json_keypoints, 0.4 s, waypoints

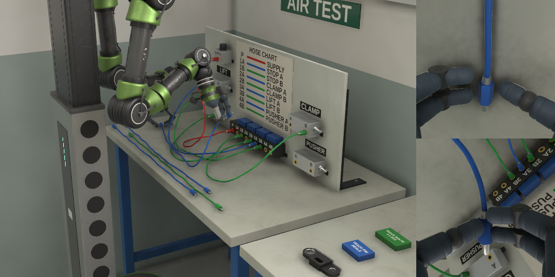R 365 -186 1065, 56 5 -82, 51 77 40, 4, tips 0 -10 128, 12 9 130, -12 11 131. L 362 388 854, 11 5 -99, -93 36 -9, 24, tips 0 21 129, 12 -20 131, -12 -19 130. Base. Camera -681 -2018 1776, 44 83 -35, 88 -47 -1
{"right": {"points": [297.4, -192.9, 1164.2, 359.1, -195.4, 1060.6, 371.1, -177.3, 1070.0], "thumb": [0.0, -10.4, 128.3], "index": [11.5, 9.2, 130.0], "middle": [-11.5, 11.5, 131.0]}, "left": {"points": [348.3, 382.4, 972.6, 341.7, 395.8, 851.6, 382.3, 380.1, 855.5], "thumb": [0.0, 21.2, 129.5], "index": [11.5, -19.8, 130.6], "middle": [-11.5, -19.3, 130.4]}, "base": [0.0, 0.0, 0.000]}

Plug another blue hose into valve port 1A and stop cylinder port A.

{"right": {"points": [297.4, -192.9, 1164.2, 360.1, -194.0, 1061.4, 370.2, -178.7, 1069.3], "thumb": [0.0, 4.7, 119.0], "index": [11.5, -3.0, 122.9], "middle": [-11.5, -5.9, 117.6]}, "left": {"points": [347.8, 385.3, 972.1, 348.0, 395.8, 851.8, 374.2, 386.7, 854.2], "thumb": [0.0, 12.4, 129.5], "index": [11.5, -11.2, 130.6], "middle": [-11.5, -10.8, 130.4]}}
